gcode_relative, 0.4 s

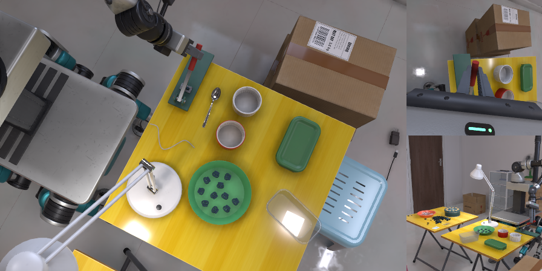R 374 372 116, 42 28 -86, 90 -21 37, 17. Camera 589 -22 1126, -8 17 -98, 90 44 0

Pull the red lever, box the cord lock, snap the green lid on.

G91 G1 X-2.1 Y12.7 Z-38.0 A-15.1 B-0.3 C-0.4 S0.0
